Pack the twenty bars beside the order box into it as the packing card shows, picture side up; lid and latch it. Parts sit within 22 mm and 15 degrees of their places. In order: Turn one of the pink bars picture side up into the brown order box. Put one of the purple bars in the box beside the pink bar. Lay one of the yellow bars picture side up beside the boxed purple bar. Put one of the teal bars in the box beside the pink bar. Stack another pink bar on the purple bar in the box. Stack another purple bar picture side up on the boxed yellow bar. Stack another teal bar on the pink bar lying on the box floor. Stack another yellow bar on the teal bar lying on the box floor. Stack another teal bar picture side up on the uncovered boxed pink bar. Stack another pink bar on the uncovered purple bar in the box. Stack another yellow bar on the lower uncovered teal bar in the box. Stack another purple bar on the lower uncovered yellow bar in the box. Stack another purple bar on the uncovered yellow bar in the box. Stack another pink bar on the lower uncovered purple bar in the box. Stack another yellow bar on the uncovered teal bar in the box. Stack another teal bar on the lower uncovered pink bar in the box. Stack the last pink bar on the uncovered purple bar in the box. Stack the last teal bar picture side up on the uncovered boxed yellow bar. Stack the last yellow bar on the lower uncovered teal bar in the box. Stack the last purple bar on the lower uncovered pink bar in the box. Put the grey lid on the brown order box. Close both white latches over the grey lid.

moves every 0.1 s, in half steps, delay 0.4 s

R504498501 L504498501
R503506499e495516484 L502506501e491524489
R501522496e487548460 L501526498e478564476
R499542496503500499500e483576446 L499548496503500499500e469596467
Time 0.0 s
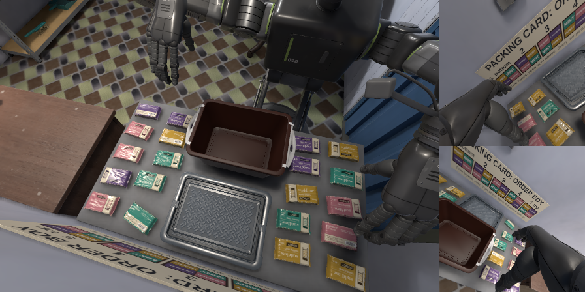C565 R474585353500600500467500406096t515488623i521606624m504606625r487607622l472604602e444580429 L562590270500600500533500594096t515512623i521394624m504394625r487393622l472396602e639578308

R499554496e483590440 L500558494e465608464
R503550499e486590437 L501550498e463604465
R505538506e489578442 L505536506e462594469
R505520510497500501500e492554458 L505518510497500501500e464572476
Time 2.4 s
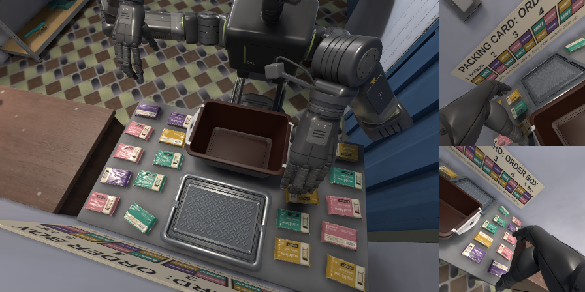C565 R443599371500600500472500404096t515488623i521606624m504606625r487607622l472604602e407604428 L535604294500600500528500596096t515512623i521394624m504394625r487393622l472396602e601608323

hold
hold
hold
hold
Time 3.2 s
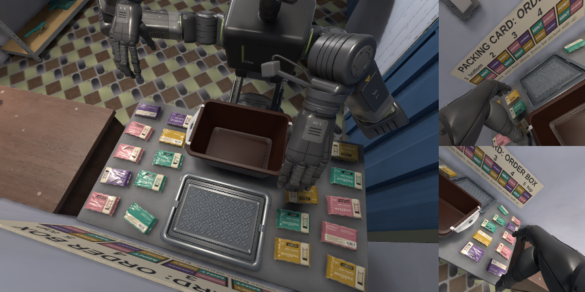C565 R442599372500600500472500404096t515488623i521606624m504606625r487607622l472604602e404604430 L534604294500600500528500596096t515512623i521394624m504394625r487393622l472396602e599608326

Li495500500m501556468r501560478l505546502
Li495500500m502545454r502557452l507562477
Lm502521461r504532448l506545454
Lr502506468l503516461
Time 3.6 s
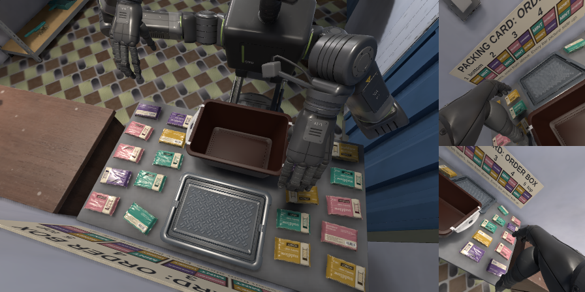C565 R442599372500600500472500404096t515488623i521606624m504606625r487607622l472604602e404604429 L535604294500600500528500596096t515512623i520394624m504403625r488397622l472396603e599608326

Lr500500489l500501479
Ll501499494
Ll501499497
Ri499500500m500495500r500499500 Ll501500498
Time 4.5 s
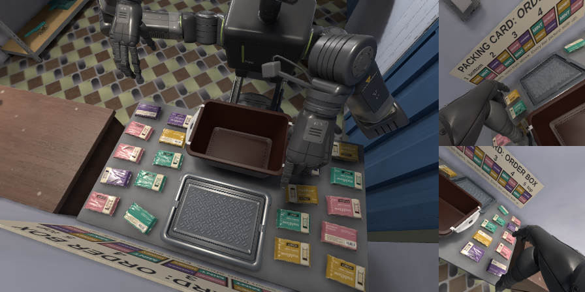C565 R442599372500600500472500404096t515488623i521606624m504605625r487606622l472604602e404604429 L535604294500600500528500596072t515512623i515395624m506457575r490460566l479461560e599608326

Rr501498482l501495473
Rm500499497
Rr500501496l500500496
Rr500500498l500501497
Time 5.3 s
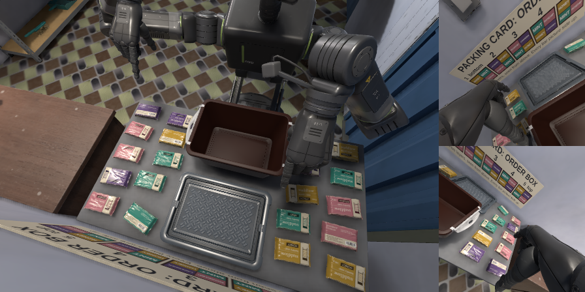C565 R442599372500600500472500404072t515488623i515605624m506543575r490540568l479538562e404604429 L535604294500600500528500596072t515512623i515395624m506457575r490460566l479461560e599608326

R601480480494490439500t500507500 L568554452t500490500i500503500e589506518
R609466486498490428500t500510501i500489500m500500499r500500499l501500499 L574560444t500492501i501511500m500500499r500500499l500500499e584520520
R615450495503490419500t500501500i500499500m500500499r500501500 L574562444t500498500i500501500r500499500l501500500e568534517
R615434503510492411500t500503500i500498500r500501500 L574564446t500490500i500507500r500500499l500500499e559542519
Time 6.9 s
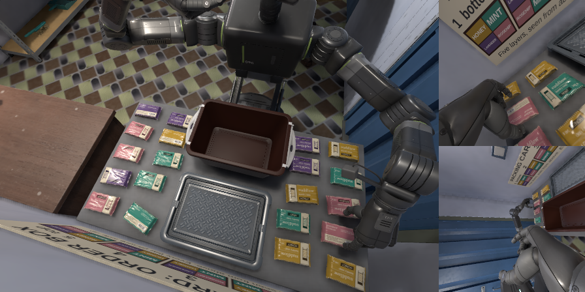C565 R497545369591460512533551421045t515506624i515588626m506543575r490540567l479539559e405609420 L581644258500600501528499596046t515495624i515412626m506457575r490460566l478461559e634626337

R416464433562486411500
R414484428563486413500
R412500426563486413500
R413522424561488412500e499482516
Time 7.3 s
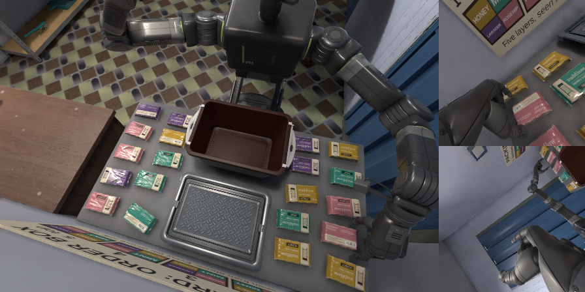C565 R484526360548413489572546448045t515506624i515588626m506543575r490540567l479539559e405610419 L587648253500600501528499596046t515495624i515412626m506457575r490460566l478461559e635627337

R414542422562488411500e500486506
R419562426561490412500e499494502
R426578430562494411500e501492498
R435594440561498412500e501496496 Le497504497
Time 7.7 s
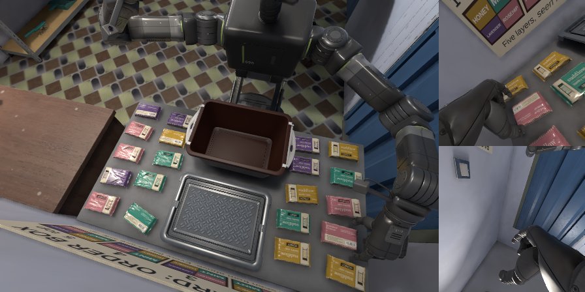C565 R465521344495413451595511470045t515506624i515588626m506543575r490540567l479539559e405606423 L587649253500600500528500596046t515495624i515412626m506457575r490460566l478461559e635627337

R447602450558500416500e501498492 L501496503
R454614460558504418500e499502489
R465618472557506420500e501500490
R475626486556510421500e501500492
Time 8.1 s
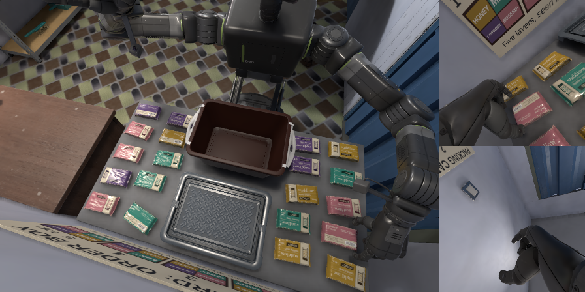C565 R449532329460451422591469473045t515506624i515588626m506543575r490540567l479539559e405604425 L587648253500600500528500596046t515495624i515412626m506457575r490460566l478461559e635627338

R484628497558516424500e501500490
R492628512559520426500e502498488
R498628525560524431500e501500490
R504620539560526437500e501502490
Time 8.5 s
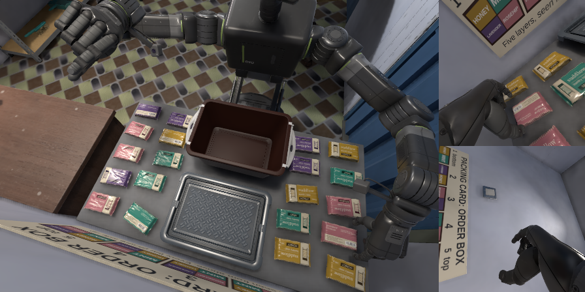C565 R437561318450522416557436449045t515506624i515588626m506543575r490540567l479539559e405605424 L587648253500600500528500596046t515495624i515412626m506457575r490460566l478461559e635627337

R508608547559528445500e501498490
R512592554554526454500
R512578554550526461500
R512566556546526468500
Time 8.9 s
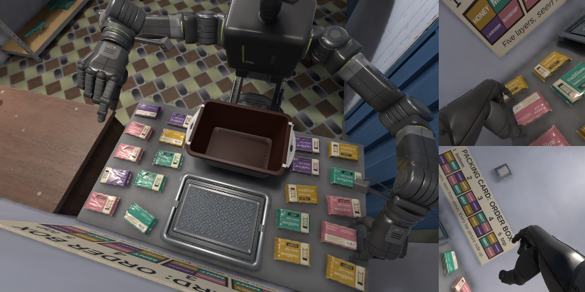C565 R435586319463569438521441422045t515506624i515588626m506543575r490540567l479539559e405605423 L587648253500600500528500596046t515495624i515412626m506457575r490460566l478461559e635627337

R511552552539522475500
R507530536526514485500 L499498502
R503510516
hold
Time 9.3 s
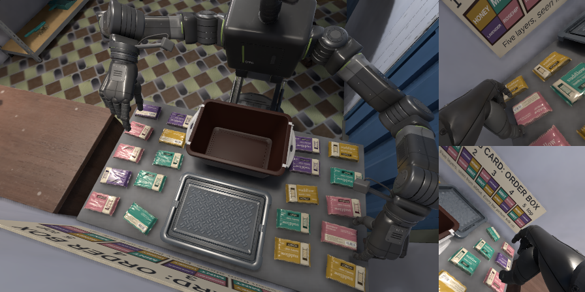C565 R438610331489597480484479404045t515506624i515588626m506543575r490540567l479539559e405605421 L587648253500600500528500596046t515495624i515412626m506457575r490460566l478461559e635627337

hold
hold
hold
R501496503 L499496504
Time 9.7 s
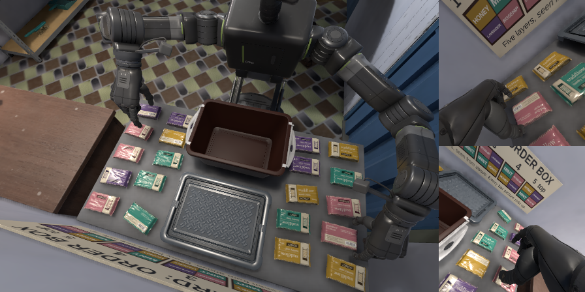C565 R440618339500600500472500404045t515506624i515588626m506543575r490540567l479539559e405605421 L587648253500600500528500596046t515495624i515412626m506457575r490460566l478461559e635627337

L499494504
hold
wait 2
R499498502 L501512503
L501526503
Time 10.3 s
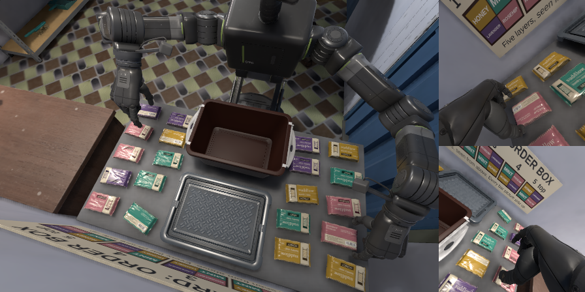C565 R440618339500600500472500404045t515506624i515588626m506543575r490540567l479539559e405605421 L587648253500600500528500596046t515495624i515412626m506457575r490460566l478461559e635627337

L501536503
L501536503
L501534503
L501528503
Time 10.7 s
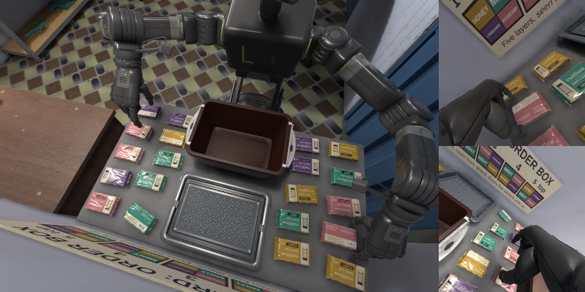C565 R440618339500600500473500404045t515506624i515588626m506543575r490540567l479539559e405605421 L587650254500600500528500596046t515495624i515412626m506457575r490460566l478461559e635628338

L499516502
hold
hold
hold
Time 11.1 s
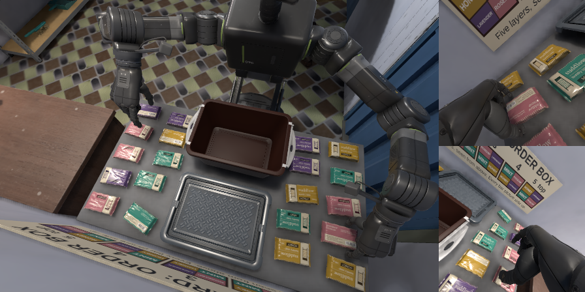C565 R440618339500600500473500404045t515506624i515588626m506543575r490540567l479539559e405605421 L587656254500600500528500596046t515495624i515412626m506457575r490460566l478461559e637631339

R509496497501502490500 Lt500497500i500501499
R519492492502506480500 L499498502t500491500i500507499
R535490484505510464500 L499500502t500487500i500511500
R547488479508514454500 Lt500499500i500502500
R556488476509518444500e507502473 L501502503t500494500i500507500m500500498r500500499
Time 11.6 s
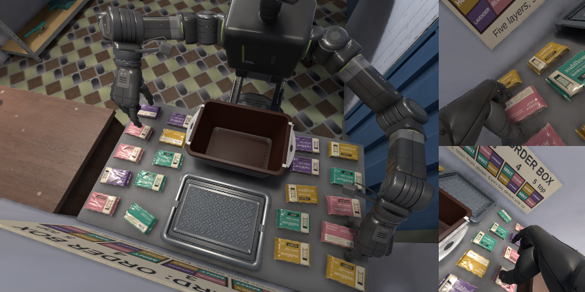C565 R440618339500600500473500404045t515506624i515588626m506543575r490540567l479539559e405605421 L587659254500600500528500596046t515495624i515412626m506457575r490460566l478461559e637632339

R561488473509520438500e506506475 Lt501485498i502517498m500500497r500500497l501500497
R562488471510520436500e505510478 Lt501475496i502525496m500500497
R562486471507518437500 L501494503m500500497r500500497
R563486472508520435500 L499470502t501473495i502527495m500500497r500500497l501499498
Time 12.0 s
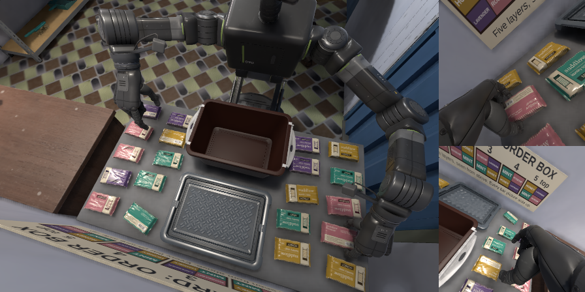C565 R447616336522598503467510406045t515506624i515588626m506543575r490540567l479539559e406605417 L587659254500600500528500596036t515488624i515418625m506457575r490460566l478461559e637632339

R565486474510520436500 L496442505501498503500t502473495m500500497l501499498
R565484474510520436500 L480414517505494510500m500500497r500500497l500500498
R564482476507520437500 L462406534515490519500m500500497l500500498
R567482475508520435500 L442408549523488528500m500500497r500499497l500500498
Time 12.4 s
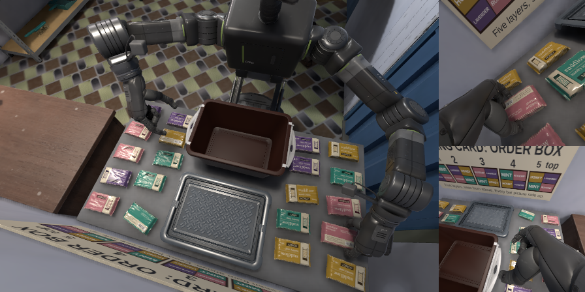C565 R461613330561579503464531412045t515506624i515588626m506543575r490540567l479539559e407607412 L587659254500600500528500596034t515487624i515420625m506456571r490460563l479461557e637632339

R567480475508518435500e501526490 L433420558527486534500
R564482476509518440500 L430428562528484536500m500500497l500499498e481480488
R561484480509516446500 L430430562528482536500
R549486486505514458500 L429430564528482536500m500499498r499499499
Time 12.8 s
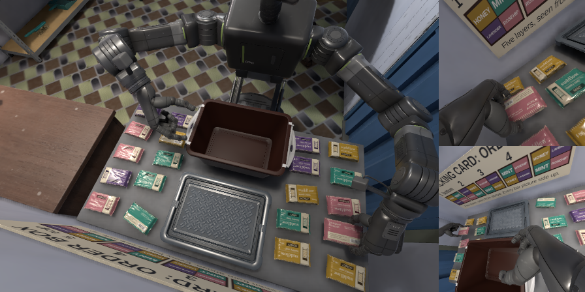C565 R475609324589545496471552420045t515506624i515588626m506543575r490540567l479539559e408612409 L583645257494600505524497597034t515487624i514420625m506456567r490460559l479460554e634627337

R532490491503510470500 L427436565528482536500
R516494497 L425442564530482539500
R506496500502502494500 L424444568532482539500r500498499l500499499
L423454572532482539500e489512494
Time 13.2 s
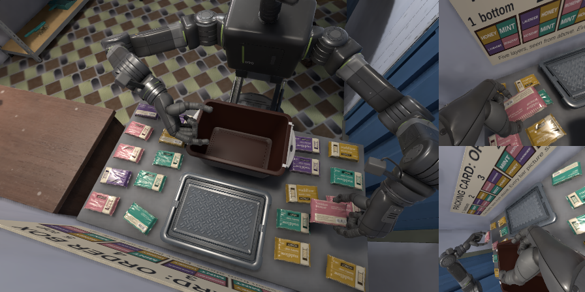C565 R489604318599505486486566426045t515506624i515588626m506543575r490540567l479539559e408617407 L568630269468593521516483597034t515487624i514420625m506456564r490459557l478459552e631623334

R499498502 L420460573531480541500e490518497
L418468575533480542500e490530499
L415474576534480544500e488536498
L413482577534480544500
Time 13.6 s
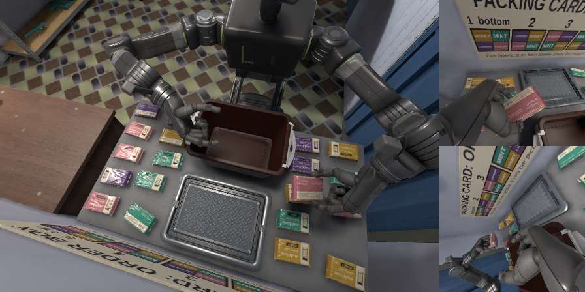C565 R493603317598491481493569428045t515506624i515588626m506543575r490540567l479539559e409619406 L552618283442575533510467594034t515487624i514420625m506455563r490458556l478459551e627624333

L414486578534480544500
L415488576533480542500
L420490573532482539500t501473495
L434492561525486533500
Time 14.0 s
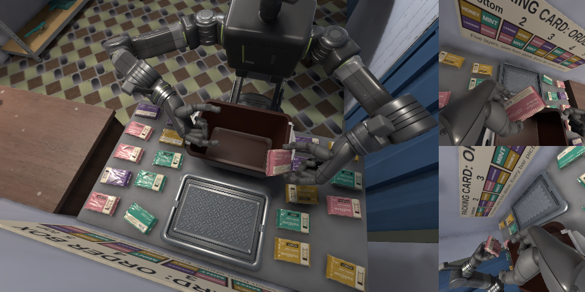C565 R493603317598491481492569428045t515506624i515588626m506543575r490540567l479539559e409619406 L534610298420547537510449586034t515487624i514420625m506455563r490457556l478458550e625628332

L455492542517490524500
L478494522510494514500
hold
hold
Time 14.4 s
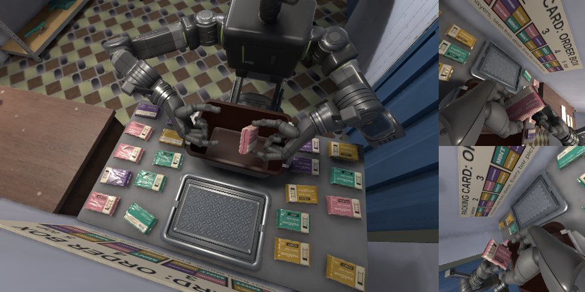C565 R493603317598491481492569428045t515506624i515588626m506543575r490540567l479539559e409619406 L516607313406513531515435574034t515487624i514420625m506455563r490457556l478458550e621637332

hold
R501498503
hold
R503498503
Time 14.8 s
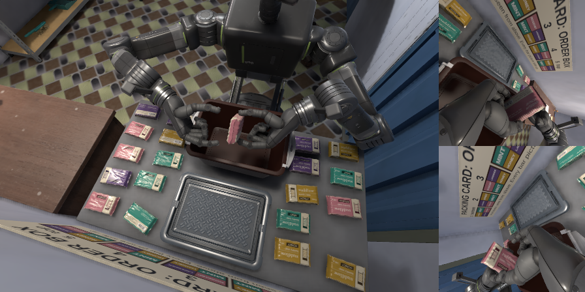C565 R493603317598491481492569428045t515506624i515588626m506543575r490540567l479539559e409619406 L510606318404500527520430569034t514487624i514420625m506455563r490457556l478458550e618641332

L502498501
hold
R501498503
L501498503
hold
R510498501498500499500
R524498497499502497500
R537498495499502497500
R542494494499502497500
R540494494
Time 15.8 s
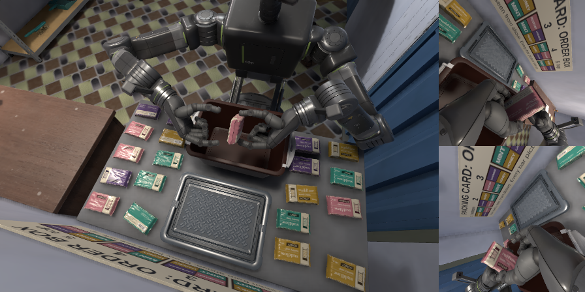C565 R493603317598491481492569428045t515506624i515588626m506543575r490540567l479539559e409619406 L510606318404500527520430569034t514487624i514420625m506455563r490457556l478458550e618641332

R537494495
R528494496
hold
hold
